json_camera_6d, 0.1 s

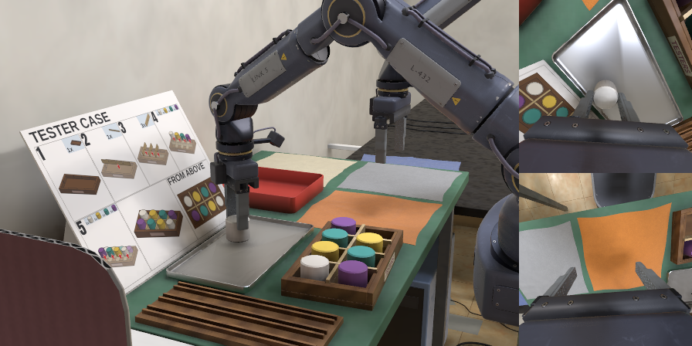R 281 -47 1353, 2 96 28, -50 25 -83, 110. L -42 87 1196, 2 96 28, 40 25 -88, 45. Base. Camera 472, -2 -96 -28
{"right": {"position": [0.281, -0.047, 1.353], "rotation": [0.865, 0.125, -0.485, -0.501, 0.254, -0.827], "gripper": 0.110}, "left": {"position": [-0.042, 0.087, 1.196], "rotation": [0.917, -0.127, 0.377, 0.398, 0.249, -0.883], "gripper": 0.045}, "base": [0.000, 0.000, 0.000]}

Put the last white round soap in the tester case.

{"right": {"position": [0.281, -0.047, 1.353], "rotation": [0.865, 0.127, -0.485, -0.501, 0.255, -0.827], "gripper": 0.110}, "left": {"position": [-0.043, 0.064, 1.191], "rotation": [0.917, -0.128, 0.377, 0.398, 0.249, -0.883], "gripper": 0.039}, "base": [0.000, 0.000, 0.000]}
